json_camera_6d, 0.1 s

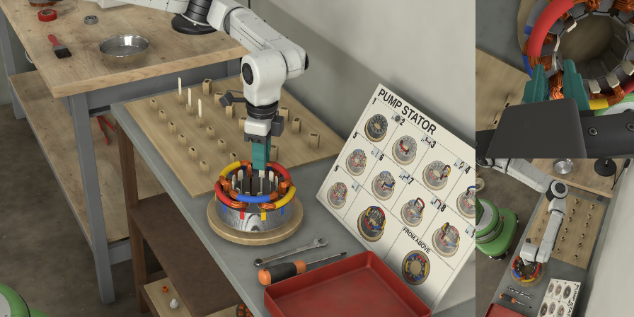R 52 4 1609, 1 83 55, -33 52 -79, 21. Base. Camera 1007, -1 -84 -55
{"arm": {"position": [0.052, 0.004, 1.609], "rotation": [0.944, 0.176, -0.281, -0.331, 0.523, -0.785], "gripper": 0.021}, "base": [0.000, 0.000, 0.000]}

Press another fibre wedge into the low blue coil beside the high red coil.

{"arm": {"position": [0.044, -0.019, 1.616], "rotation": [0.938, 0.185, -0.294, -0.347, 0.520, -0.781], "gripper": 0.021}, "base": [0.000, 0.000, 0.000]}
